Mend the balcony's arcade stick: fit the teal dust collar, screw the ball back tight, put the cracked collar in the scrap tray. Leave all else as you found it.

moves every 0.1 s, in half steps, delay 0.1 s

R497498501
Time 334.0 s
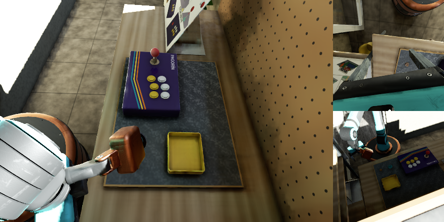C556 R461614265500600500465500594110

E492509
E473533
E446567
E417602
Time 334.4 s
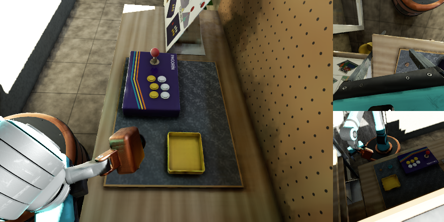C556 R461614265500600500465500594110

E395630
E384643
E386641
E401623
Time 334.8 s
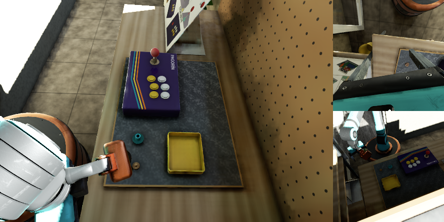C556 R461614265500600500465500594110

E426591
hold
hold
hold
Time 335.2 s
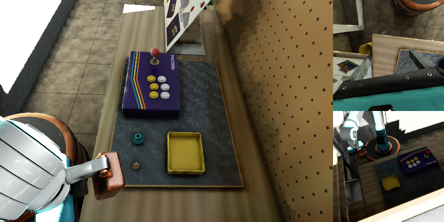C556 R461614265500600500465500594110

hold
hold
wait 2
R502496522500508500500
R510496547500518500500
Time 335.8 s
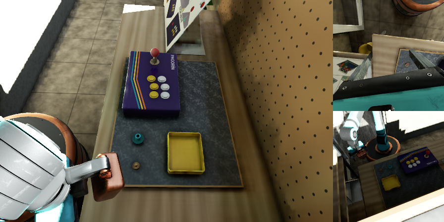C556 R461614265500600500465500594110

R520496584500534500500
R529496613500546500460
R535498636500556500460
R538496646500560498460
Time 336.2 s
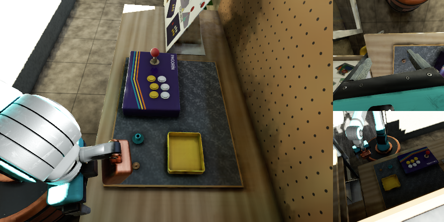C556 R465614277500600500481500598089

R539496652500562498474
R538496653500562498500
R538496654500562498500
R539496655502562500500
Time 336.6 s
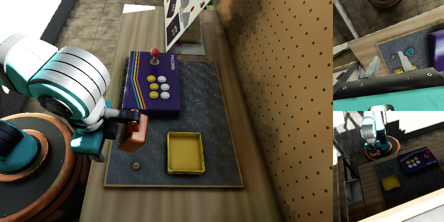C556 R471614298500600499512501599052

R540496656502562500500
R538496655502562500500
R539496656502564499500
R540496655502564499500
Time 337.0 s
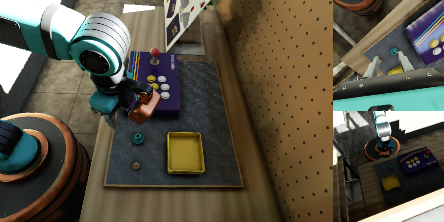C556 R477614321500600499543501590052

R541496655502564499500
R540496655502564499500
R539496654502566499500
R539498654501568499500
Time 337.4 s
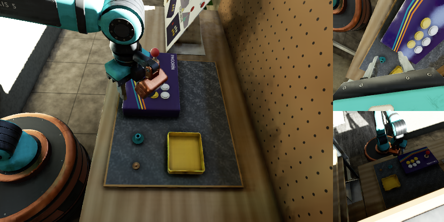C556 R482613341500600500567500574052

R539498654501568499500
R540496656501570498500
R540496655500574500500
R539498652502580501500
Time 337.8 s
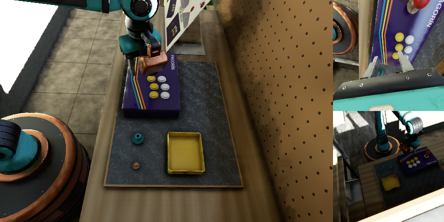C556 R489613367500600499590500543052

R537502639502598501500
R532506622502618499500
R527508602502634498500
R520510584502640498500
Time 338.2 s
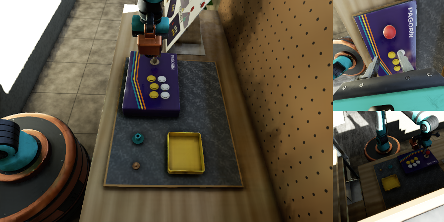C556 R495614387500600499600500493052

R516508566502628500500
R512508553500612500500
R510506538501584502500
R505504526500560500500
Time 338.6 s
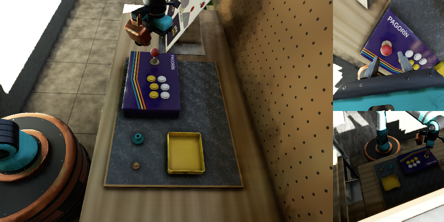C556 R497615397500600500575499434052

R504502516500538500500
R501500508501522498500
hold
R499498502502506501500
